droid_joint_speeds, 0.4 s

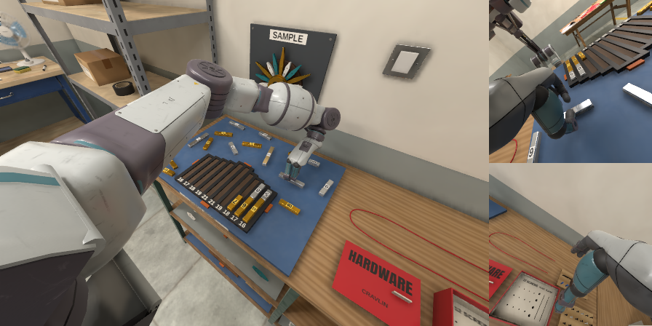R joints 14 90 19 130 -106 72 -138, 557 -414 319, 0 0 -100, 100 0 0, 119, tips 21 -14 152, 30 130 154, 6 130 155. L joints 107 31 -110 69 122 -103 -142, 683 218 49, -11 -1 -99, 99 4 -11, 9, tips 24 -37 133, 26 -79 135, 9 -55 93. Torso joints 498. Base. Head 39 44. Camera 168 51 619, 56 45 -70, 63 -78 0

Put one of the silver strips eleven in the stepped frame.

[0.00, -0.01, 0.00, 0.00, 0.00, 0.00, 0.00, 0.00, 0.000, 0.000, 0.000, 0.000, 0.000, 0.000, 0.000, 0.000, 0.000, -0.07, -0.03, 0.01, -0.08, -0.04, 0.02, -0.04, 0.94, 0.000, -0.004, 0.000, 0.000, 0.000, 0.000, 0.000, 0.000, 0.000, 0.000, 0.000, 0.000, 0.000, 0.00, 0.00]
